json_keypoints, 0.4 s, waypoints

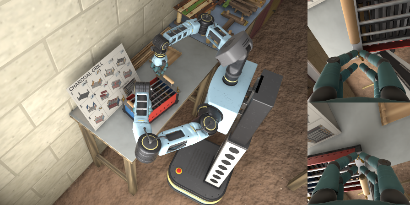R 449 -101 956, 0 0 -100, -52 -86 0, 2, tips 19 -10 131, 19 9 131, -19 10 131, -19 -10 131. L 389 206 955, 0 0 -100, -49 -87 0, 2, tips 19 9 131, 19 -9 131, -19 -10 131, -19 9 131. Base. Camera 27 850 2157, 24 -51 -83, -89 -46 3
{"right": {"points": [449.3, -101.7, 1076.2, 455.0, -91.8, 956.3, 443.3, -111.0, 956.2], "thumb": [18.5, -9.7, 131.0], "index": [18.6, 9.0, 130.8], "middle": [-18.6, 9.7, 130.9], "ring": [-18.6, -9.6, 131.4]}, "left": {"points": [388.9, 205.2, 1075.4, 383.3, 196.0, 955.4, 394.1, 215.2, 955.5], "thumb": [18.5, 9.3, 131.1], "index": [18.6, -9.0, 131.1], "middle": [-18.6, -9.7, 130.8], "ring": [-18.6, 9.3, 131.1]}, "base": [0.0, 0.0, 0.000]}

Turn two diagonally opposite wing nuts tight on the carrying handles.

{"right": {"points": [449.0, -101.3, 1077.0, 441.6, -92.2, 957.1, 455.5, -110.9, 957.0], "thumb": [18.5, -9.3, 131.0], "index": [18.6, 9.1, 130.7], "middle": [-18.6, 9.8, 130.8], "ring": [-18.6, -9.4, 131.5]}, "left": {"points": [389.2, 204.2, 1076.6, 396.0, 196.0, 956.5, 382.1, 213.8, 956.6], "thumb": [18.5, 9.9, 130.9], "index": [18.6, -9.3, 131.2], "middle": [-18.6, -10.3, 131.4], "ring": [-18.6, 9.2, 131.2]}, "base": [-0.2, 0.0, 0.000]}
